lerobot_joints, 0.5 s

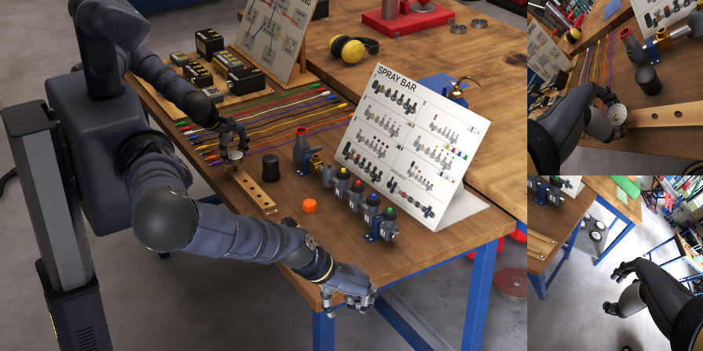R joints 35 120 -69 132 47 -24 63, 337 -467 982, 1 1 -100, 98 -18 0, 48, tips 15 15 125, 24 78 125, 6 78 126, -10 40 66, -21 39 59. L joints 74 64 -101 136 30 -85 104, 423 252 926, 1 0 -100, -92 -39 0, 44, tips 15 -16 124, 24 -75 125, 6 -75 125, -10 -41 58, -22 -41 53. Torso joints 740. Base. Camera -232 -1348 1985, 35 76 -55, 89 -45 -5
{"right_j1.pos": 35.2, "right_j2.pos": 119.8, "right_j3.pos": -69.1, "right_j4.pos": 132.4, "right_j5.pos": 46.5, "right_j6.pos": -24.3, "right_j7.pos": 63.5, "right_grip.pos": 50, "right_thumb_x.pos": 15.2, "right_thumb_y.pos": 15.3, "right_thumb_z.pos": 124.7, "right_index_x.pos": 23.7, "right_index_y.pos": 78.1, "right_index_z.pos": 125.4, "right_middle_x.pos": 6.4, "right_middle_y.pos": 78.3, "right_middle_z.pos": 125.6, "right_ring_x.pos": -9.6, "right_ring_y.pos": 40.3, "right_ring_z.pos": 65.7, "right_little_x.pos": -21.0, "right_little_y.pos": 39.4, "right_little_z.pos": 59.3, "left_j1.pos": 74.2, "left_j2.pos": 63.7, "left_j3.pos": -101.0, "left_j4.pos": 136.0, "left_j5.pos": 29.7, "left_j6.pos": -85.5, "left_j7.pos": 104.2, "left_grip.pos": 46, "left_thumb_x.pos": 15.0, "left_thumb_y.pos": -16.2, "left_thumb_z.pos": 124.2, "left_index_x.pos": 23.9, "left_index_y.pos": -75.5, "left_index_z.pos": 125.2, "left_middle_x.pos": 5.8, "left_middle_y.pos": -74.7, "left_middle_z.pos": 125.4, "left_ring_x.pos": -9.9, "left_ring_y.pos": -40.6, "left_ring_z.pos": 58.0, "left_little_x.pos": -21.7, "left_little_y.pos": -40.8, "left_little_z.pos": 52.9, "t1.pos": 740.4, "forward.pos": 0.0, "left.pos": 0.0, "turn_left.pos": 0.0}

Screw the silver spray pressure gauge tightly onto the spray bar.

{"right_j1.pos": 35.2, "right_j2.pos": 119.9, "right_j3.pos": -69.0, "right_j4.pos": 132.4, "right_j5.pos": 46.6, "right_j6.pos": -24.4, "right_j7.pos": 63.5, "right_grip.pos": 49, "right_thumb_x.pos": 14.9, "right_thumb_y.pos": 15.7, "right_thumb_z.pos": 124.9, "right_index_x.pos": 23.6, "right_index_y.pos": 77.4, "right_index_z.pos": 125.4, "right_middle_x.pos": 6.3, "right_middle_y.pos": 78.3, "right_middle_z.pos": 125.6, "right_ring_x.pos": -9.7, "right_ring_y.pos": 40.5, "right_ring_z.pos": 65.7, "right_little_x.pos": -20.7, "right_little_y.pos": 39.4, "right_little_z.pos": 59.3, "left_j1.pos": 83.4, "left_j2.pos": 50.0, "left_j3.pos": -92.9, "left_j4.pos": 126.2, "left_j5.pos": 46.6, "left_j6.pos": -97.9, "left_j7.pos": 107.8, "left_grip.pos": 30, "left_thumb_x.pos": 15.7, "left_thumb_y.pos": -27.6, "left_thumb_z.pos": 122.5, "left_index_x.pos": 23.1, "left_index_y.pos": -68.8, "left_index_z.pos": 124.2, "left_middle_x.pos": 5.8, "left_middle_y.pos": -69.3, "left_middle_z.pos": 123.3, "left_ring_x.pos": -9.9, "left_ring_y.pos": -43.4, "left_ring_z.pos": 55.4, "left_little_x.pos": -21.7, "left_little_y.pos": -41.8, "left_little_z.pos": 50.9, "t1.pos": 739.9, "forward.pos": 0.0, "left.pos": 0.0, "turn_left.pos": 0.0}
